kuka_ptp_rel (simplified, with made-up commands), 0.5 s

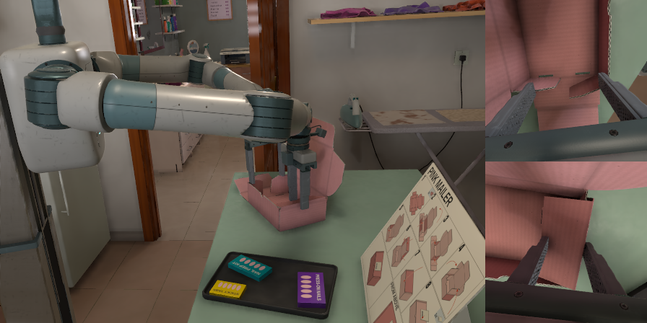R joints 83 22 -100 84 85 -77 56, 658 -97 76, 0 0 -100, 12 -99 0, 58. L joints 85 26 -101 93 83 -76 -11, 628 107 86, 2 -1 -100, -98 -19 -2, 104. Torso joints 794. Base. Camera 227 -1166 610, 23 92 -33, 96 -26 -6

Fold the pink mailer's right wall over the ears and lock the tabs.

R: PTP_REL {A1 -0.01, A2 0.18, A3 -0.04, A4 0.39, A5 -0.14, A6 0.10, A7 0.23}
R: GRIP(54.4)
L: PTP_REL {A1 0.00, A2 -0.24, A3 -0.18, A4 0.16, A5 -0.36, A6 -0.09, A7 0.49}
L: GRIP(104.6)
SET_torso({t1 1.1})
SET_base({forward 0.0, left 0.4, turn_left 0.00})
